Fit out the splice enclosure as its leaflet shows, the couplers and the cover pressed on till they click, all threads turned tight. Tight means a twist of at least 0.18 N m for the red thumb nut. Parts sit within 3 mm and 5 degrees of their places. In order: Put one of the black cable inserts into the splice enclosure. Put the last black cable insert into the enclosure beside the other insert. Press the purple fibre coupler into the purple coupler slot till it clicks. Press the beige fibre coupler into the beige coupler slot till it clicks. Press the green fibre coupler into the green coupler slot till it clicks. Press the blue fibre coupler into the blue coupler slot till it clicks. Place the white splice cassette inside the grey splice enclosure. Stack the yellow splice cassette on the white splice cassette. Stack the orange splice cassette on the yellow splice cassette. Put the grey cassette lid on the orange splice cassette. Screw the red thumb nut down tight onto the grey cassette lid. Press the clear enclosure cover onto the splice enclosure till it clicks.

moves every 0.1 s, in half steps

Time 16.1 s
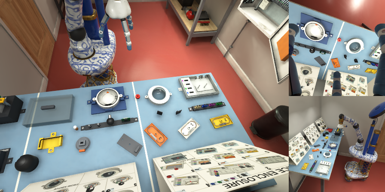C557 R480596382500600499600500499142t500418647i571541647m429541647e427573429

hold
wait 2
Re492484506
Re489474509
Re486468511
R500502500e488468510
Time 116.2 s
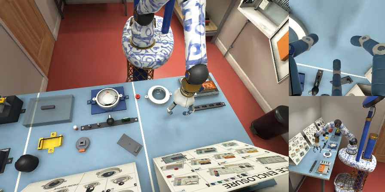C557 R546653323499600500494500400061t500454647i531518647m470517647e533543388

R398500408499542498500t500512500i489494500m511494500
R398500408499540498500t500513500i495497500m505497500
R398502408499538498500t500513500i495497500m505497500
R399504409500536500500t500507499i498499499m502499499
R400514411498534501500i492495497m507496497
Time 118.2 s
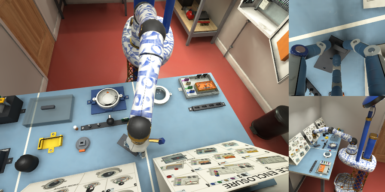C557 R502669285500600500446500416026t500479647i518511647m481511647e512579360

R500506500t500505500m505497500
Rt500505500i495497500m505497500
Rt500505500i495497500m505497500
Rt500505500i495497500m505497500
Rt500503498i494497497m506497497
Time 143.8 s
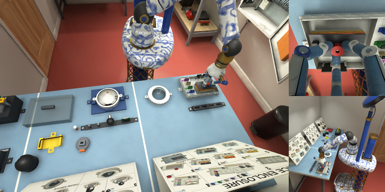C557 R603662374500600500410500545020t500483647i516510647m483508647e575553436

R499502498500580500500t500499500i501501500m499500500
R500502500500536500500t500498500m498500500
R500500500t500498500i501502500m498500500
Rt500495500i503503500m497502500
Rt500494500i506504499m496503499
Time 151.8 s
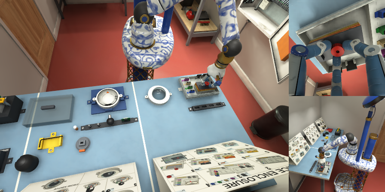C557 R603662374500600500425500566026t500479646i518511646m481510647e577556438

R500500500500500500500t500495500i504502500m495503500
Rm498502500
R499498498500488500500
R497494500500468500500e496494498
R498492501500438500500
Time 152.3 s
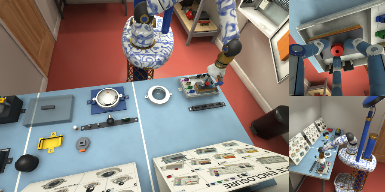C557 R602661374500600500415500553035t500474646i522513646m478513646e576555438

R500492500500404500500
R500496500502384499500
R500498500502378499500
R500498500500376500500e478480474
R500498500499376498500
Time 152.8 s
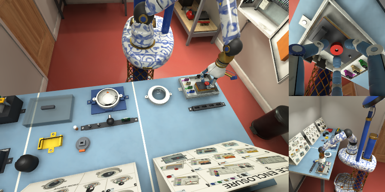C557 R603661374500600500412499453035t500474646i522513646m478513646e571549431

R500498500502376499500
R500498500502378499500
R500500500502378499500
R498500501502378499500e480488473
R500498500500378500500
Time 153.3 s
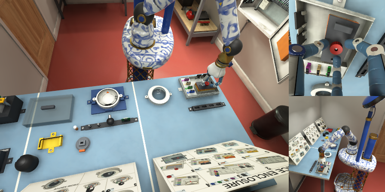C557 R602661374500600500503500400035t500474646i522512646m478513646e565545423

R500498500500376500500
R500500500502376499500
R500500500502376499500
R500498500502378499500
R498498501500378500500
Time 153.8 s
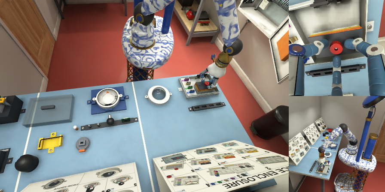C557 R603661374500600500586500449035t500474646i522512646m478513646e559542414

R500500500500376500500
R500500500502376499500e483498473
R500500500502378499500
R500500500502376499500
R500500500500378500500
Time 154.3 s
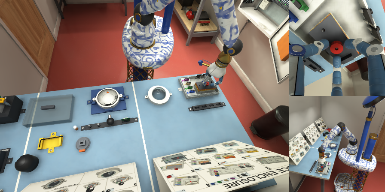C557 R603661374500600500577500564035t500474646i522512646m478513646e554542406

R500498500499378498500
R501498502500376497500
R498498501502378499500
R499502498500376500500e481508471
R500506500500376500500
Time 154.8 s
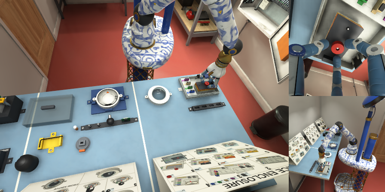C557 R603661374500600500476500597035t500474646i522512646m478513646e548543398

R501506502500378500500
R500506500502378499500
R498504501502402499500t500504500i496498500m504498500
R500502500502442499500
R500500500499476498500t500504500m504497500
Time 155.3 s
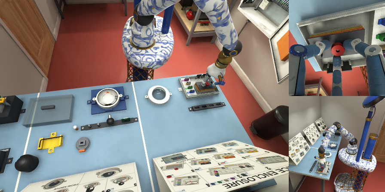C557 R603662374500600500413500550028t500478646i519511646m481511646e544546390

Rt500504500i496498500m504497500
R498500501500500500500t500504500i496498500m504497500
R500500500t500504500i501500500m504498500
Rt500504501i501500500m501500500
R500500500t500501499i495497498m504498498
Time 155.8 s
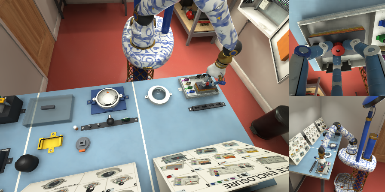C557 R603662374500600500413500549022t500483647i519511647m484510647e543546390

R497500500500530500500t500504498i490494496m508495496
R499500498500576500500t500506496i488493494m510494494e518488524
R500500500500608500500i489495495m510494495
R500500500498620501500t500507497i488495495m511494495
R500498500500620503500t500508496i486494494m512494494
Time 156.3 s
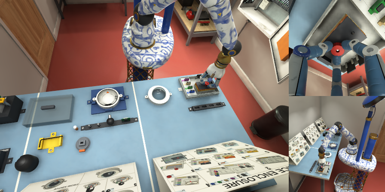C557 R602662374500600500473500596020t500483646i517509646m485508646e547544396

R500500500501620502500t500509496i485494493m513493493
R500500500500620500500
R501498502498620501500
R501500502498618501500e525496536
R501500502500618500500
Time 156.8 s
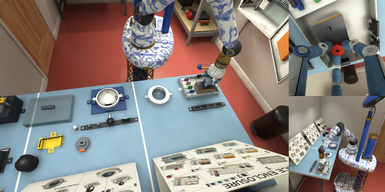C557 R602662374500600500572500569019t500482646i517508646m485507646e553543404

R501500502500620500500
R501500502501620502500
R501500502501620502500
R501500502498618501500t500510495m512495494e525504536
R501500502498620501500
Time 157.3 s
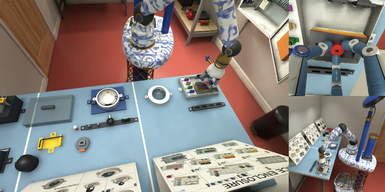C557 R602662374500600500595500469019t500482646i516508646m485507646e558543412

R503500500500620500500
R503500500500620500500
R503500500498620501500
R503500500498618501500i487495494m514496494e527510535
R502500499500620500500
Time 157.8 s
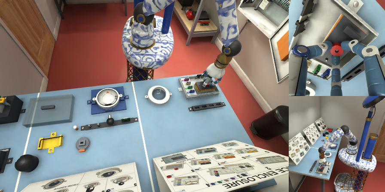C557 R602662374500600500517500402019t500482646i515509646m484507646e564544420

R502500499500620500500
R502500499500620500500
R502500499498620501500e527518535
R500500497498618501500
R500500497498620501500i488493494m515496493
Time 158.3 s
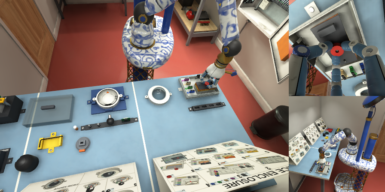C557 R602662374500600500421500438019t500482646i515509646m484507646e570548428

R500502497500620500500
R500502497500620500500e525526531
R500500497500620500500
R500502497500620503500
R497502497500620503500
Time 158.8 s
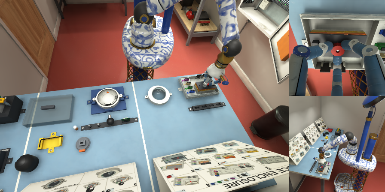C557 R603662374500600500409500541019t500483645i517508646m485510646e576554436

R497502497498590501500
R499502498500544500500i485496493m512490493
hold
Rt500507497i484499493m511487493
Ri486497494m511490493
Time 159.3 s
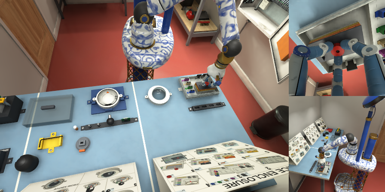C557 R603662374500600500425500566019t500484645i517507646m486512646e577556438

R499500498500498500500t500503498i493499497m505494497
R499500498500496500500t500500499i500499500m501501500
Rt500499500i501500500m500501500
Rt500499500i502500500m500501500
R500498500500488500500t500498500i502501500m499501500
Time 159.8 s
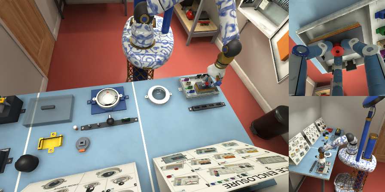C557 R603662374500600500423500564023t500482645i518507646m484513647e577556438

R500494500500472500500t500497500i503502500m498502500e496496501
R498494501500446500500t500494501i504504500m494502500
R498494501500418500500i503504500
R500494500500400500500t500496501i502504500m496499500
R500498500499396498500
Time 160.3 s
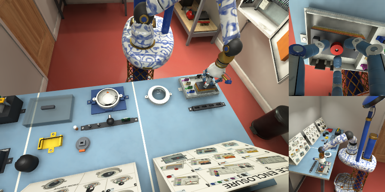C557 R603661374500600500400500505034t500476646i522512646m478514647e574552435

R500500500500396497500e484480477
R500498500502396499500
R500498500500396500500
R500498500500396500500t500499500
R500502500500394500500
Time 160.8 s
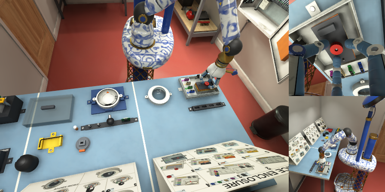C557 R603661374500600500437500422036t500475646i523513646m478513647e569547429

R500504500502394499500
R500506500502396499500
R500506500502398499500m501499500
R500504500500418500500t500504500i496498500m505497500
R500502500500450500500
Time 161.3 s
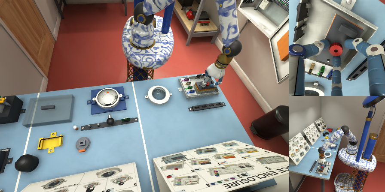C557 R603662374500600500517500401031t500476646i521512646m480511647e565545421

R500502500500478500500t500504500i496498500m505498500
Rt500504500i496498500m505498500
Rt500504500i496498500m505498500
Rt500499500i496498500m504498500
Ri496498500m499500500
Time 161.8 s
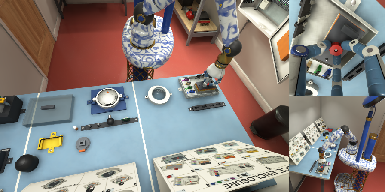C557 R602662374500600500523500403023t500478647i516509647m484509647e564544420

R501502502500530500500t500502499i499500499m502499499e509506514
R500502503500576500500t500507498i495497497m507496497
R498502501500608500500t500511496i490494494m512493494
R498502501500618500500t500511496i486493493m514489492
R500502500500618500500e525518534
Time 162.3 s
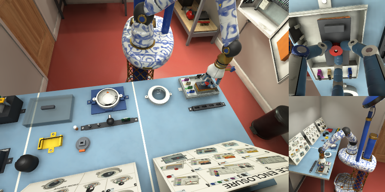C557 R602662374500600500449500414019t500481646i515507646m488512646e568547425

R501500502500618500500i486495493m510487493
R501500502500616500500
R503500500500616500500
R502500499498618501500
R502500499498618501500i485497494m509484493e527528535
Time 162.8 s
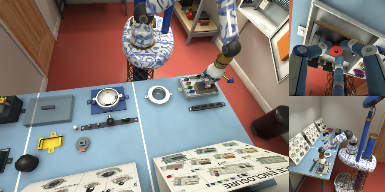C557 R602662374500600500400500500019t500482646i516506645m489513646e573551433

R502502499498618501500
R502502499498618501500i484499493m507482493
R503502500500588500500i486500494m506479493
R506500501500544500500i487503495
R500500500500496500500
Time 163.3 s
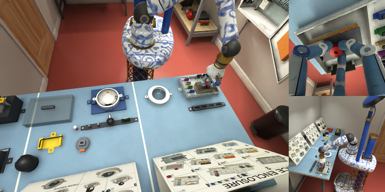C557 R602662374500600500424500565017t500482646i514503645m492517645e577556439

Rt501509496i486506496
hold
hold
hold
R507500502500506500500
R511502504500514500500t501512494i483504493m506474490
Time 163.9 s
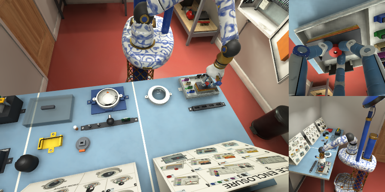C557 R602662374500600500421500561017t500482646i513505645m492516646e577556438

R511502504500518500500t501513494
R510500502500516500500t501513494i481504492m506473490
R510500502500510500500t501512494
Rt501512494
hold
